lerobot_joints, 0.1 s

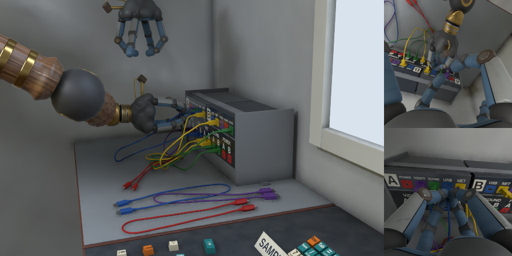R joints 2 60 -101 84 -26 -87 -126, 803 191 951, 100 0 -8, -5 -76 -65, 1, tips 0 -10 179, 10 0 178, 1 10 179, -11 0 179. L joints -55 100 85 103 -101 -92 -72, 675 207 1139, 0 0 -100, -92 39 0, 21, tips 0 21 162, 146 0 158, 0 -20 163, -146 0 157. Torso joints 341. Base. Camera 460 -1056 1209, 27 93 -23, 96 -29 -3
{"right_j1.pos": 2.5, "right_j2.pos": 59.8, "right_j3.pos": -101.1, "right_j4.pos": 83.6, "right_j5.pos": -25.9, "right_j6.pos": -86.8, "right_j7.pos": -125.9, "right_grip.pos": 0, "right_thumb_x.pos": 0.0, "right_thumb_y.pos": -10.5, "right_thumb_z.pos": 178.6, "right_index_x.pos": 9.6, "right_index_y.pos": 0.2, "right_index_z.pos": 178.3, "right_middle_x.pos": 0.6, "right_middle_y.pos": 9.9, "right_middle_z.pos": 179.3, "right_ring_x.pos": -11.3, "right_ring_y.pos": -0.4, "right_ring_z.pos": 179.1, "left_j1.pos": -54.9, "left_j2.pos": 100.1, "left_j3.pos": 85.2, "left_j4.pos": 103.2, "left_j5.pos": -101.1, "left_j6.pos": -91.5, "left_j7.pos": -72.0, "left_grip.pos": 11, "left_thumb_x.pos": 0.0, "left_thumb_y.pos": 20.8, "left_thumb_z.pos": 162.4, "left_index_x.pos": 145.8, "left_index_y.pos": 0.0, "left_index_z.pos": 157.6, "left_middle_x.pos": 0.1, "left_middle_y.pos": -20.3, "left_middle_z.pos": 162.6, "left_ring_x.pos": -146.2, "left_ring_y.pos": -0.1, "left_ring_z.pos": 157.4, "t1.pos": 341.2, "forward.pos": 0.0, "left.pos": 0.0, "turn_left.pos": 0.0}

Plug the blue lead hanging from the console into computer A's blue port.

{"right_j1.pos": 2.3, "right_j2.pos": 60.0, "right_j3.pos": -100.8, "right_j4.pos": 82.5, "right_j5.pos": -25.7, "right_j6.pos": -85.8, "right_j7.pos": -125.7, "right_grip.pos": 0, "right_thumb_x.pos": 0.0, "right_thumb_y.pos": -0.6, "right_thumb_z.pos": 172.7, "right_index_x.pos": -4.4, "right_index_y.pos": 0.2, "right_index_z.pos": 169.5, "right_middle_x.pos": 0.4, "right_middle_y.pos": -7.0, "right_middle_z.pos": 169.3, "right_ring_x.pos": 4.6, "right_ring_y.pos": 0.5, "right_ring_z.pos": 169.2, "left_j1.pos": -54.8, "left_j2.pos": 100.1, "left_j3.pos": 85.2, "left_j4.pos": 103.0, "left_j5.pos": -101.1, "left_j6.pos": -91.5, "left_j7.pos": -71.9, "left_grip.pos": 11, "left_thumb_x.pos": 0.0, "left_thumb_y.pos": 20.7, "left_thumb_z.pos": 162.4, "left_index_x.pos": 146.6, "left_index_y.pos": 0.0, "left_index_z.pos": 157.4, "left_middle_x.pos": 0.1, "left_middle_y.pos": -20.2, "left_middle_z.pos": 162.7, "left_ring_x.pos": -146.3, "left_ring_y.pos": -0.1, "left_ring_z.pos": 157.6, "t1.pos": 341.2, "forward.pos": -0.1, "left.pos": 0.0, "turn_left.pos": 0.0}
